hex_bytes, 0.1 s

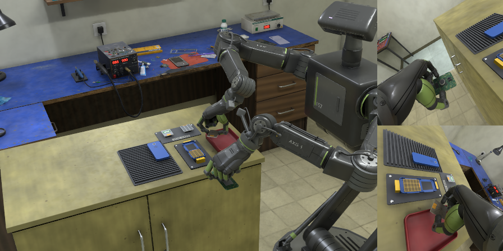R 47 873 1481, 0 100 -1, -95 0 33, 19, tips 17 23 106, 17 70 108, 6 45 63, -10 42 56, -22 41 51. L 61 861 1200, -8 97 21, 93 0 37, 24, tips 17 -20 107, 17 -73 108, 6 -45 64, -10 -42 57, -22 -41 52. Base. Camera 918, -2 49 87, 100 5 0

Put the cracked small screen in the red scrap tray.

7C17C18098097F78DBF63800800800800800800800800800800800800800800800800800800800800800E81800800800800800800800800800800800800800800800800800800
